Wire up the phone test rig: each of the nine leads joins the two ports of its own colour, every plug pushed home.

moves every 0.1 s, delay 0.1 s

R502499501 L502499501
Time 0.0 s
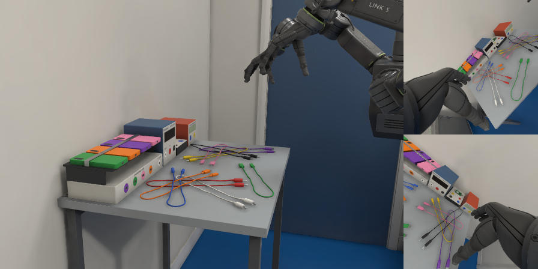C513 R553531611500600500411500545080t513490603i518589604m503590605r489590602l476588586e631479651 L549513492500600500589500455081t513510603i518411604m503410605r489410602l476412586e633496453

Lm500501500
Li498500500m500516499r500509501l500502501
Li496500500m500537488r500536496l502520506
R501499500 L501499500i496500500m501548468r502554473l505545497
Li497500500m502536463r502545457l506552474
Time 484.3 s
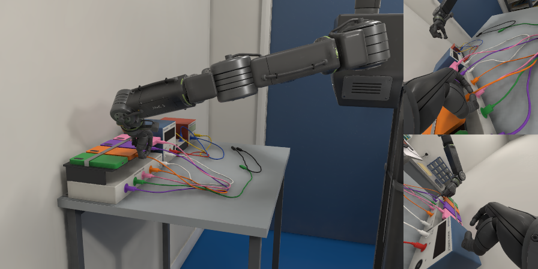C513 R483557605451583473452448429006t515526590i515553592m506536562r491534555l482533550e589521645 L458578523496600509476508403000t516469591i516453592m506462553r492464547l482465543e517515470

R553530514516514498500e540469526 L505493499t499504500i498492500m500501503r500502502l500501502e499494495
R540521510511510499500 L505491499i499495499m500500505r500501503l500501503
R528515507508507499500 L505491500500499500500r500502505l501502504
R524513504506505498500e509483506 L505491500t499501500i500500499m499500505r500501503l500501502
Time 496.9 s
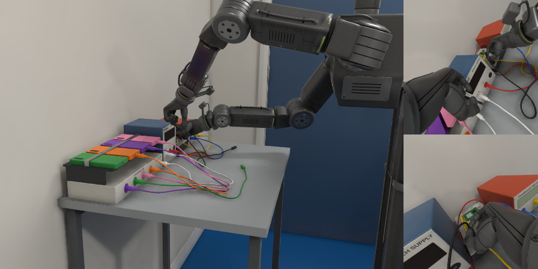C513 R473585617424551459456506590000t514531590i516546592m506537557r492535550l482534546e593561612 L479568576500600500568500427007t515474590i515447592m505463562r492466555l482467550e520481501

R501502498506500495500
hold
Ri500496498r500500501
Rt500504498
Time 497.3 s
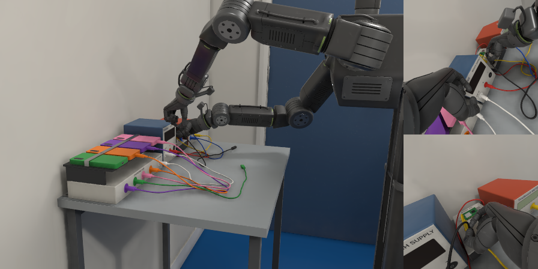C513 R474585616426556462456504590000t515531590i516546592m506537557r492535550l482534546e592560612 L479568576500600500568500427007t515474590i515447592m505463562r492466555l482467550e520481501

Ri500495498m500500499r499500500l500500499
Rt501505498r500500498
Ri501494497m500500498l500500498
R501503499501500499500t501507497i501493496m500500498r500501498
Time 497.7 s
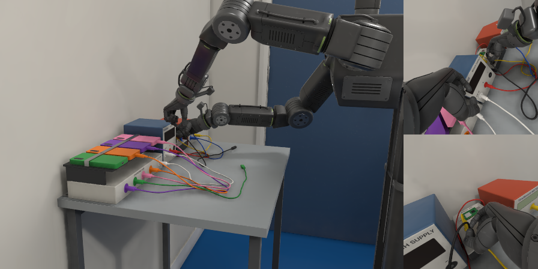C513 R473585617427556462456503590000t514531590i516546592m506537555r492535549l482534545e592560612 L479568576500600500568500427007t515474590i515447592m505463562r492466555l482467550e520481502

R501505499503500498500
R501506499503500497500m500501498r499501499l500501499
R500506498r500501499
R500507498
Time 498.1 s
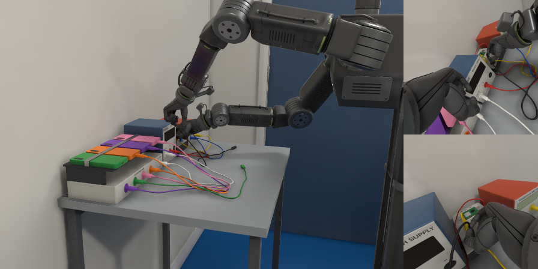C513 R473586616428559464456502590000t515531590i516546592m506538553r492536548l482535544e591560612 L479568576500600500568500427007t515474590i515447592m505463562r492466555l482467550e520481501

R500508498
R501509499
R502509500
R502509500
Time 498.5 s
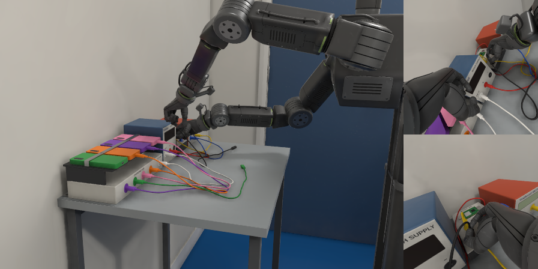C513 R473587616428559464456501590000t515531590i516546591m506538553r492536547l482535543e591560611 L480568576500600500568500427007t515474590i515447592m505463562r492466555l482467550e519481502

R503509499
hold
R502508498
R501507498
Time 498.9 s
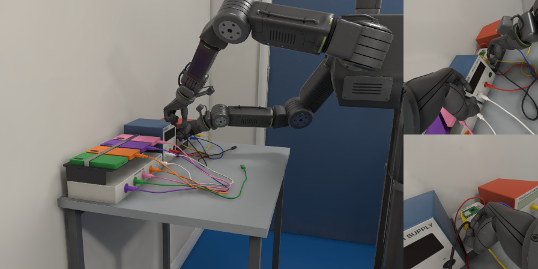C513 R473588616428559464456502590000t515531590i516546591m506538553r492536547l482535543e591560611 L479568576500600500568500427007t515474590i515447592m505463562r492466555l482467550e519482502

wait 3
R502504499
R503504500
R503504499
R502505498
hold
R501506499
R501507500
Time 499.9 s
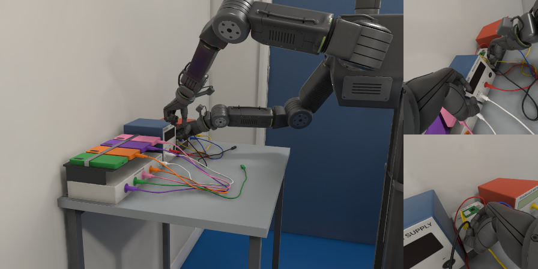C513 R473588616428559464456502590000t515532590i516546591m506538553r492536547l482535543e591560611 L479568576500600500568500427007t515474590i515447592m505463562r492466555l482467550e520481501

R502507501
R503507500
R504508500
R503508498
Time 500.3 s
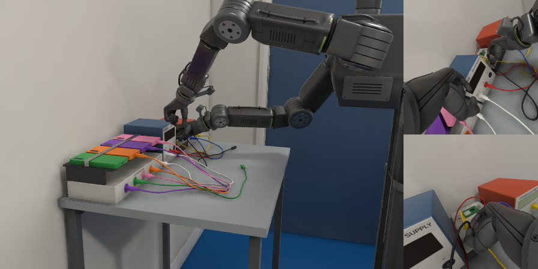C513 R473588616428559464456501590000t515532590i516546591m506538553r492536547l482535543e591560611 L479568576500600500568500427007t515474590i515447592m505463562r492466555l482467550e520481501

hold
R502508498
R501508498
R502508499
hold
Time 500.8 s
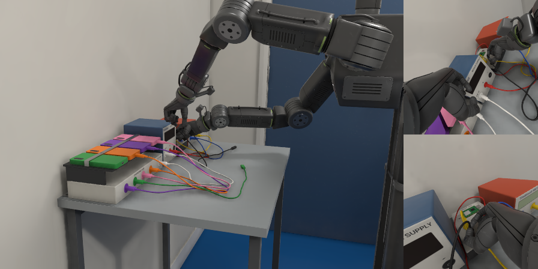C513 R473588616428559464456501590000t515532590i516546591m506538553r492536547l482535543e591560611 L480568576500600500568500427007t515474590i515447592m505463562r492466555l482467550e519481502

hold
R502506499t500505498i501494498
R502504499t500501499i500499499m500499504r500498502l500500501
R502501499t500496500i500505500m500500506r500497504l501498504
R501498499t500494501i499507501m500498507r500499504l501498506
R501497499i499507501m499499506r500499503
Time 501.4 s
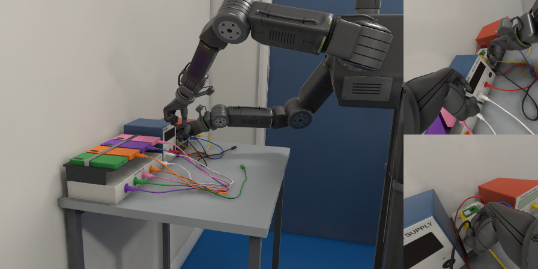C513 R473588616428559464456502590001t515529590i516549590m506537558r492534551l482533547e591560611 L479568576500600500568500427007t515474590i515447592m505463562r492466555l482467550e520481501

R502495500i499506502r500500502
R506491502i499502500m500500502r500500502
R511486504501500500500r500500502l500500501
R518483506503499497500i500499500
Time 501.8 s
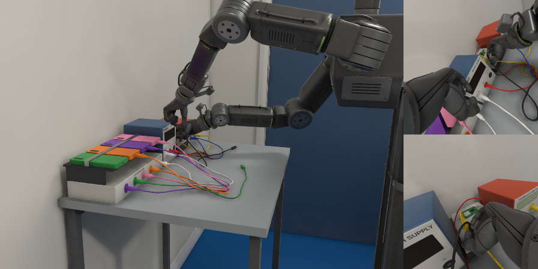C513 R475585617428560464456502590007t515526591i515554592m505536562r492534554l482533550e592560612 L479568576500600500568500427007t515474590i515447592m505463562r492466555l482467550e520481501

R525482506505498494500r500500502e516493523
R532485504509495487500i500499500e516489529
R537489502513493481500e514486531
R541494499516491476500e511484529
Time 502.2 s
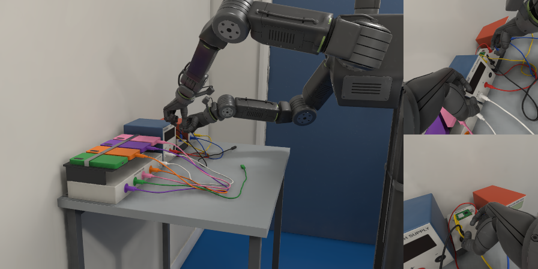C513 R486581619440574468452499588007t515525591i515553592m506536562r492534555l482533550e598558621 L479568576500600500568500427007t515474590i515447592m505463562r492466555l482467550e520481501

R543496499518490473500e507483527
R543497499519490472500e503482524
R542498501519490472500
R536498502519490474500e494476523
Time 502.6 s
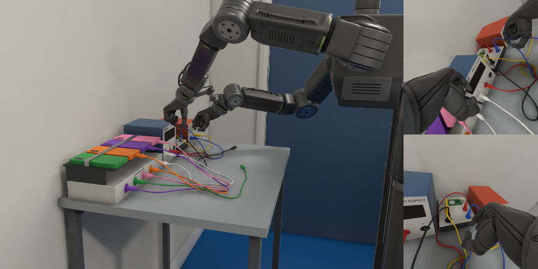C513 R499581619465591479443497582007t515525591i515553592m506536562r492534555l482533550e601552629 L479568576500600500568500427007t515474590i515447592m505463562r492466555l482467550e520481501

R530498503518490476500e485450538
R527500508518491477500e475423548
R529503515520492477500e469407545
R532508521522493476500e465407530
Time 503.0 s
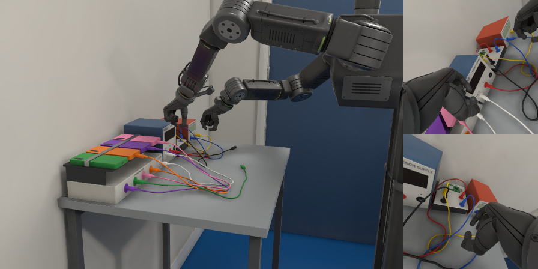C513 R510582622495600500432496573007t515525591i515553592m506536562r492534555l482533550e594532643 L479568576500600500568500427007t515474590i515447592m505463562r492466555l482467550e520481501

R534512522524493475500e460415512
R534516520525493476500e454427495
R534520516526492476500e448438480
R532521513526492478500e445451468
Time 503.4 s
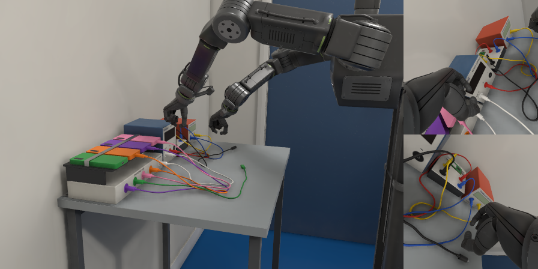C513 R521587627518595525425497566007t515525591i515553592m506536562r492534555l482533550e580507644 L479568576500600500568500427007t515474590i515447592m505463562r492466555l482467550e520481502

R528519511524493481500e448465462
R522515509520494485500e457478463
R516511506514496489500e469489470
R510506503509497493500e480495479
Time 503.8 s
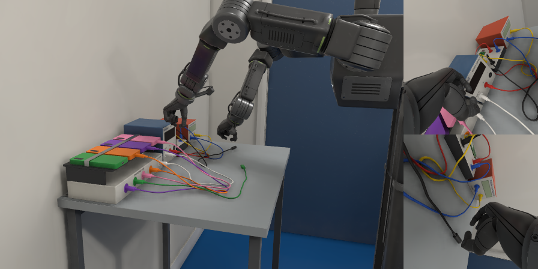C513 R529593631532582547420496560007t515525591i515553592m506536562r492534555l482533550e566498633 L479568576500600500568500427007t515474590i515447592m505463562r492466555l482467550e520481502

R506503501
hold
R501500500501500499500
hold
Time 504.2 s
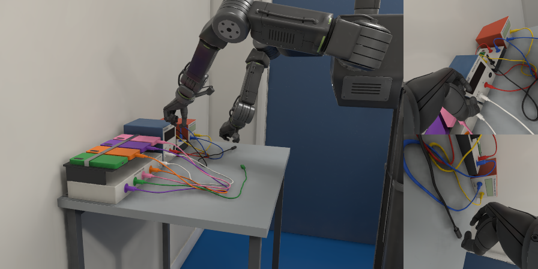C513 R531594631534579551419497558007t515525591i515553592m506536562r492534555l482533550e563498630 L479568576500600500568500427007t515474590i515447592m505463562r492466555l482467550e520481502

hold
hold
hold
R502507500
R502515500
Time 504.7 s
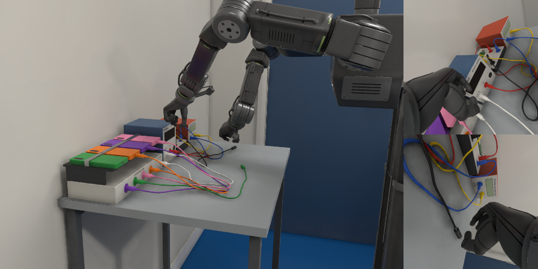C513 R531594631534579551419497558007t515525591i515553592m506536562r492534555l482533550e563498630 L479568576500600500568500427007t515474590i515447592m505463562r492466555l482467550e520481502

R502520500500501500500
R501520500
R501517500
R501512499
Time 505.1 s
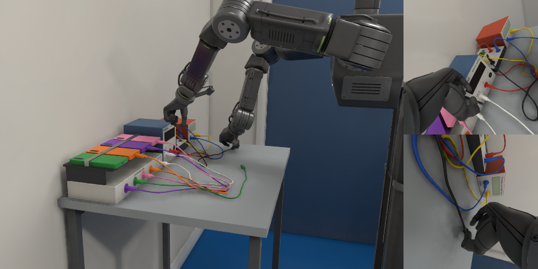C513 R531601632535579551419497559007t515525591i515553592m506536562r492534555l482533550e562504629 L479568576500600500568500427007t515474590i515447592m505463562r492466555l482467550e520481502

R501506499
hold
Rt501500500
Rt501501500i501497500
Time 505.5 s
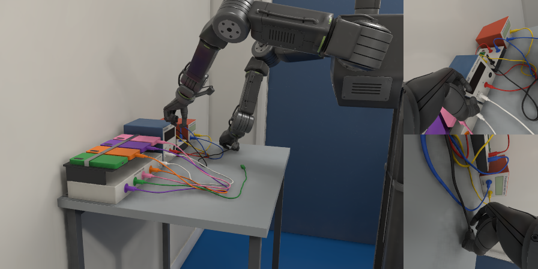C513 R531603632534579551419497559006t514526590i515553592m506536562r492534555l482533550e562505628 L479568576500600500568500427007t515474590i515447592m505463562r492466555l482467550e520481502

Rt501504500i501495500
hold
Ri500495500
Ri500495500
Rt500502500i501495500
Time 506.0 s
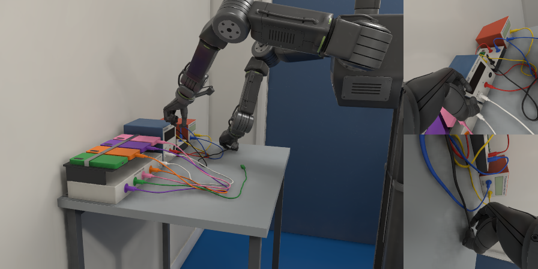C513 R531602632534579551419497559000t515530590i515549592m506536562r492534555l482533550e562505628 L479568576500600500568500427007t515474590i515447592m505463562r492466555l482467550e520481502

Ri501495500
Rt500503501i501495500
R503502499t500503501i501495500
Rt500499500i500499499
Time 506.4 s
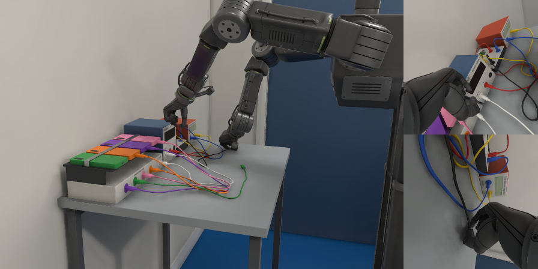C513 R531602632534579551420496559000t514531591i516547592m506536562r492534555l482533550e562505628 L479568576500600500568500427007t515474590i515447592m505463562r492466555l482467550e520481502

Rt500502498i500496498m500500499r500500499l500500499
Rt501503497i501496497m500500497r500500497l500500498
Ri501495498
Rm500500497l500500498
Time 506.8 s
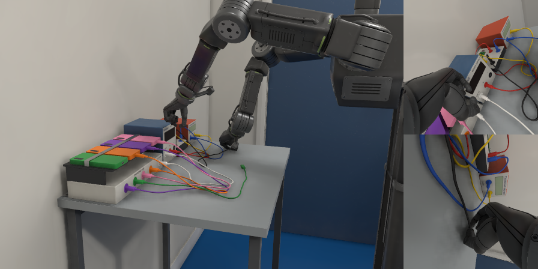C513 R531603632534579551420497559000t515531590i516547591m506536559r492534553l482533548e562505628 L479568576500600500568500427007t515474590i515447592m505463562r492466555l482467550e520481502

Rm500500497r500500498l501500498
Rr500500498
Rm500500497r500500498l500500498
hold
Rr500501498l500500498
Rm500501499l500501498 L498495500500502500500
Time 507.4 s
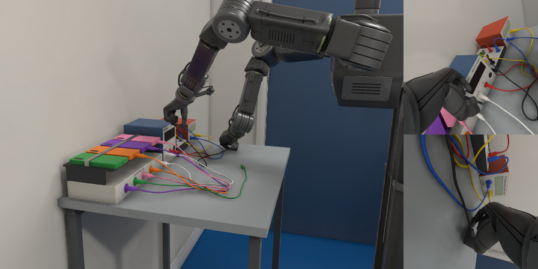C513 R531603632534579551420497559000t515531590i516547591m506536555r492534550l482533546e562505628 L479568576500600500568500427007t515474590i515447592m505463562r492466555l482467550e520481502

R502501499 L491489501500505500500e495511491
R502499499 L480478504500509500500e491524483
R502496499m500500499r499501499 L469468505500513500500e490534484
R502489498501498500500 L466466504500514500500
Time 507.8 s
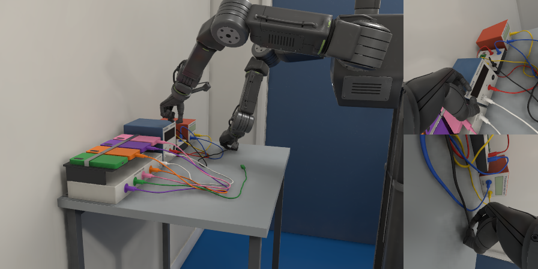C513 R531602632534579551419497559000t515531590i516546591m506537555r492535549l482534544e562505628 L474562578500600500561500421007t515474590i515447592m505463562r492466555l482467550e517487498

R501479496501494501500t500503499i500497499 L472471502500513500500
R500474493500486501500t500502499i500498499m500500501r500500501l500500501 L483481501501509500500
R499474488500477502500m500500502e513482516 L493490500501505500500
R500476483500470503500r500499502e519489520
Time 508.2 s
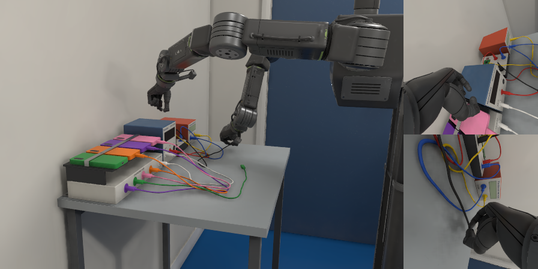C513 R530594629523579556410495544000t515531590i516546592m506537555r491535549l482534545e565499631 L466554579501600500552500414007t515474590i515447592m505463562r492466555l482467550e517493497

R501478479502466504500m500500502l500500501e524495524
R501481477502464505500
R499485476501463505500t500503499e533506527 Le500503503
R497488476500463505500i500497499e540512530 L501499499
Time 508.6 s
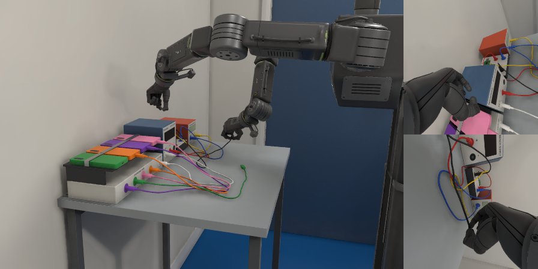C513 R529589623498579561401491509000t515531590i516546592m506537557r491534550l482534546e573498639 L466554579500600500551500414007t515474590i515447592m505463562r492466555l482467550e517493497

R496491476499463504500m500500499r500501499e545516530
R495494476499463505500t501504498i501496498l501500499e544516526
R493495476499462505500i501495497m500500498r500501498e545516523
R492497476499462505500e543517519
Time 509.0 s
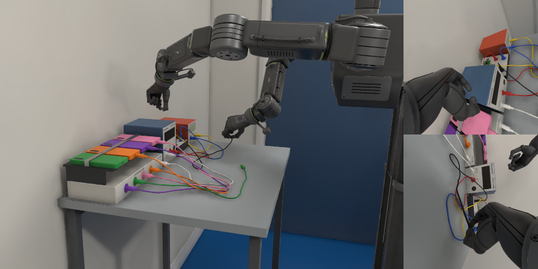C513 R526586613466579552408486462000t515531590i516546592m506537555r491535549l482534545e587503648 L466554579500600500551500414007t515474590i515447592m505463562r492466555l482467550e517493497

R490498477498462504500l500500499e540517515
R487500478498462504500e533518510
R483502478497462504500e526520506
R480505479497463504500
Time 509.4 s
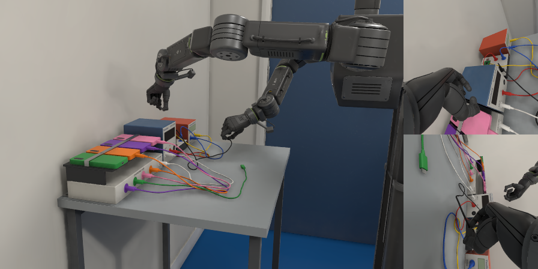C513 R520586605444577530434480428000t515531590i516546591m506537555r492536548l482534544e599509652 L466554579500600500551500414007t515474590i515447592m505463562r492466555l482467550e517493497

R477507480497465503500
R474509483497469502500
R470510486498474500500
R469511491499481500500
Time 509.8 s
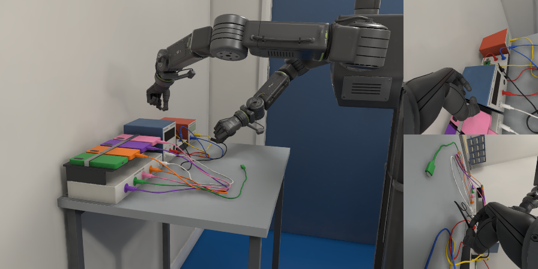C513 R510589598436576506463477410000t515531590i516546591m506537555r492536548l482534544e600518650 L466554579500600500551500414007t515474590i515447592m505463562r492466555l482467550e517493497

R468511496499488500500
R468509497499494500500
R469507497499497500500
R471505497
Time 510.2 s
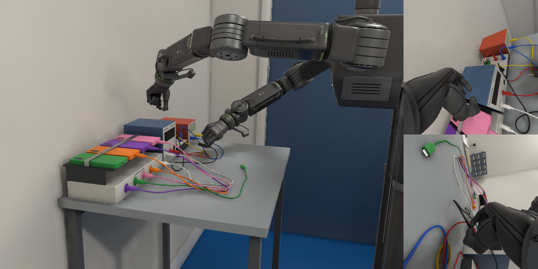C513 R499592598436577500471476407000t515531590i516546591m506537555r492536548l482534544e596531644 L466554579500600500551500414007t515474590i515447592m505463562r492466555l482467550e517493497

R474503497500499500500
R476502497
R478501498t500503499i501497498
R481501498t500502499i500498499m500500501r500500501l500500501
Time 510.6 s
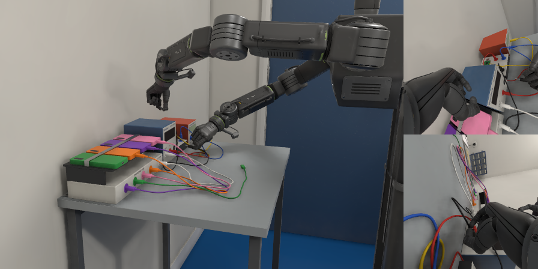C513 R491593597436577499472476407000t515531590i516546591m506537555r492536548l482534544e590534639 L466554579500600500551500414007t515474590i515447592m505463562r492466555l482467550e517493497

R486500498
R491500498m500500502r500499502
Rl501500501
hold
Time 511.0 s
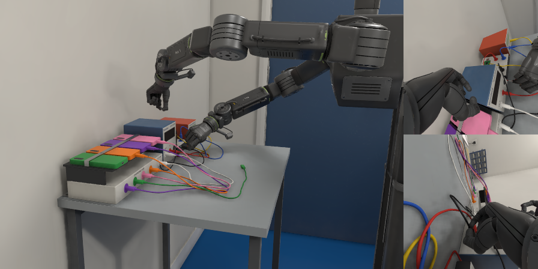C513 R487594597436577500471476407000t515531590i516546592m506537556r492535550l482534545e587535637 L466554579500600500551500414007t515474590i515447592m505463562r492466555l482467550e517493497

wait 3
R500499499500500499500
R500499499499499497500
R499499500498499494500
R498499500497498491500
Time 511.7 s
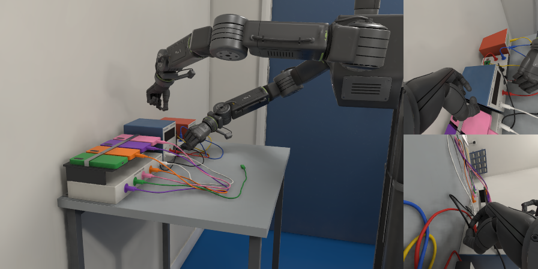C513 R487594597438578498471476407000t515531590i516546592m506537556r492535551l482534546e586535636 L466554579500600500551500414007t515474590i515447592m505463562r492466555l482467550e517493497

R498499500497498489500
R498499499497498489500
R499499499498498492500
R499499499499499494500
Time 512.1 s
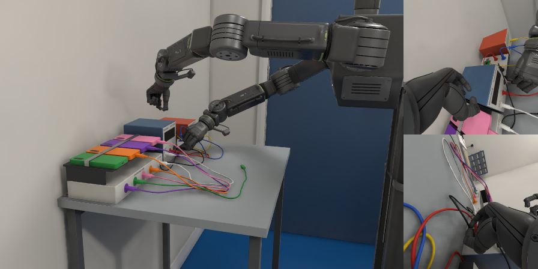C513 R487594597447585495471476408000t515531590i516546592m506537556r492535551l482534546e581532635 L466554579500600500551500414007t515474590i515447592m505463562r492466555l482467550e517493497

hold
hold
hold
hold
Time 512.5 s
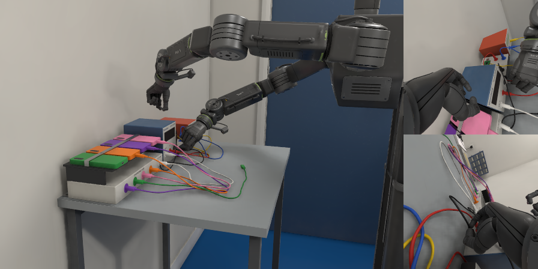C513 R486594597450587494470476408000t515531590i516546592m506537556r492535551l482534546e580532635 L466554579500600500551500414007t515474590i515447592m505463562r492466555l482467550e517493497

hold
R500498500
R498498500
R496498500
R495499500
R496499500
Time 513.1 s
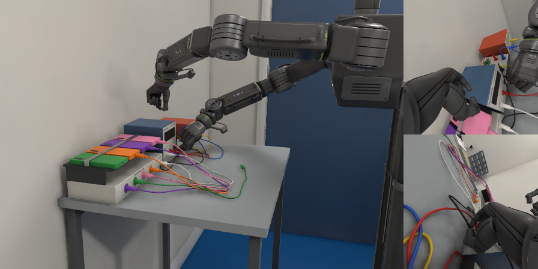C513 R485594597450587494470476408000t515531590i516546592m506537556r492535551l482534546e579532634 L466554579500600500551500414007t515474590i515447592m505463562r492466555l482467550e517493497

R497499500
R497499500500500501500
R497499500500500502500
R498499500501500503500
